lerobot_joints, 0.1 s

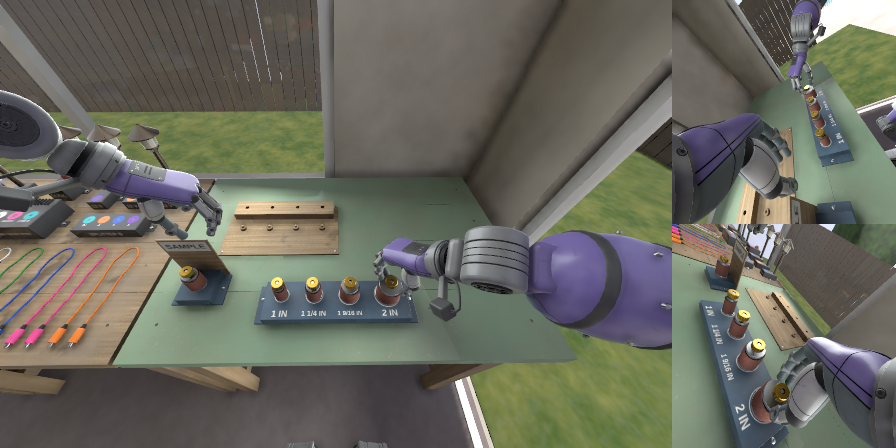R joints 73 64 -75 137 41 -58 41, 378 -119 96, 0 1 -100, 79 61 0, 37, tips 13 18 124, 23 70 125, 7 70 125, -10 40 65. L joints 81 77 -53 114 108 -69 -39, 416 253 218, 0 1 -100, -34 94 1, 31, tips 15 -24 125, 24 -70 125, 6 -70 125, -10 -41 66. Torso joints 461. Base. Head 0 48. Camera 152 -1 527, 67 0 -74, 0 -100 0
{"right_j1.pos": 73.3, "right_j2.pos": 63.6, "right_j3.pos": -74.6, "right_j4.pos": 136.9, "right_j5.pos": 40.9, "right_j6.pos": -58.2, "right_j7.pos": 40.8, "right_grip.pos": 39, "right_thumb_x.pos": 13.2, "right_thumb_y.pos": 18.0, "right_thumb_z.pos": 124.3, "right_index_x.pos": 23.4, "right_index_y.pos": 70.1, "right_index_z.pos": 125.5, "right_middle_x.pos": 6.5, "right_middle_y.pos": 70.5, "right_middle_z.pos": 125.1, "right_ring_x.pos": -9.9, "right_ring_y.pos": 40.3, "right_ring_z.pos": 65.4, "left_j1.pos": 80.6, "left_j2.pos": 77.1, "left_j3.pos": -52.8, "left_j4.pos": 113.7, "left_j5.pos": 108.4, "left_j6.pos": -68.9, "left_j7.pos": -38.8, "left_grip.pos": 32, "left_thumb_x.pos": 14.9, "left_thumb_y.pos": -23.6, "left_thumb_z.pos": 124.7, "left_index_x.pos": 23.7, "left_index_y.pos": -69.6, "left_index_z.pos": 125.4, "left_middle_x.pos": 6.2, "left_middle_y.pos": -69.9, "left_middle_z.pos": 125.0, "left_ring_x.pos": -9.8, "left_ring_y.pos": -40.5, "left_ring_z.pos": 65.7, "t1.pos": 461.4, "forward.pos": 0.0, "left.pos": 0.0, "turn_left.pos": 0.0, "pan.pos": -0.1, "tilt.pos": 48.0}

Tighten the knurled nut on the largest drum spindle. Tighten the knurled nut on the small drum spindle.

{"right_j1.pos": 72.9, "right_j2.pos": 63.4, "right_j3.pos": -74.3, "right_j4.pos": 137.1, "right_j5.pos": 39.7, "right_j6.pos": -59.1, "right_j7.pos": 42.6, "right_grip.pos": 34, "right_thumb_x.pos": 14.5, "right_thumb_y.pos": 22.6, "right_thumb_z.pos": 124.3, "right_index_x.pos": 23.5, "right_index_y.pos": 70.0, "right_index_z.pos": 126.1, "right_middle_x.pos": 6.5, "right_middle_y.pos": 69.4, "right_middle_z.pos": 125.1, "right_ring_x.pos": -9.9, "right_ring_y.pos": 40.3, "right_ring_z.pos": 66.0, "left_j1.pos": 80.6, "left_j2.pos": 77.1, "left_j3.pos": -52.8, "left_j4.pos": 113.7, "left_j5.pos": 108.4, "left_j6.pos": -68.9, "left_j7.pos": -38.7, "left_grip.pos": 33, "left_thumb_x.pos": 14.7, "left_thumb_y.pos": -23.4, "left_thumb_z.pos": 124.7, "left_index_x.pos": 24.5, "left_index_y.pos": -69.0, "left_index_z.pos": 125.4, "left_middle_x.pos": 6.2, "left_middle_y.pos": -69.9, "left_middle_z.pos": 125.0, "left_ring_x.pos": -9.9, "left_ring_y.pos": -40.5, "left_ring_z.pos": 65.8, "t1.pos": 461.4, "forward.pos": 0.1, "left.pos": 0.2, "turn_left.pos": 0.0, "pan.pos": 0.0, "tilt.pos": 47.9}
